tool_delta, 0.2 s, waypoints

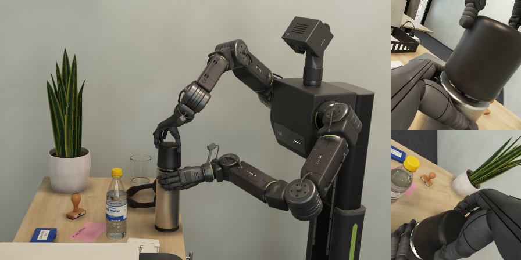R -63 567 1791, 5 99 12, -87 -1 49, 66, tips 13 -1 105, 17 77 106, 3 80 105, -11 76 102, -23 76 91. L -61 669 1799, -80 34 49, 54 7 84, 70, tips 12 3 105, 17 -82 106, 4 -79 106, -11 -79 102, -23 -78 91. Camera 851, 1 27 96, 100 -4 0

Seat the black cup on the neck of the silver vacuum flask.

R499498502501500500486t501521500i499486500m501494500r500497500l500501500 L500500500501500500485t502456497i500520502m500517498r500509500l499497499
